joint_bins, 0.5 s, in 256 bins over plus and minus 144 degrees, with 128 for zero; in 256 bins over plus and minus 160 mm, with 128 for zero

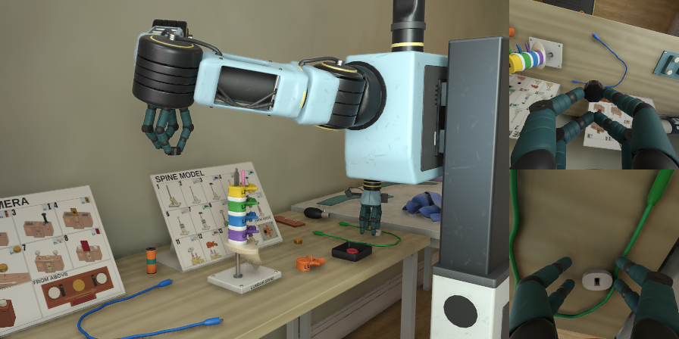R joints 44 73 -73 71 -92 59 -112, 415 -534 23, 2 1 -100, 31 -95 0, 59, tips 19 -38 131, 19 38 131, -19 37 131, -19 -37 131. L joints 107 68 -87 112 -81 102 145, 439 296 368, 8 2 -100, -19 98 0, 21, tips 19 18 130, 19 -19 130, -19 -5 126, -19 5 126. Torso joints 718. Base. Camera -386 934 466, 66 -73 -15, -74 -67 -1

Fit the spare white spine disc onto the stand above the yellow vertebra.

128 129 128 132 127 128 131 136 128 128 128 128 128 128 128 128 128 128 128 128 128 128 128 128 128 128 128 14 128 128 128 128 128 128 128 128 128 128 128 128 128 128 128 128
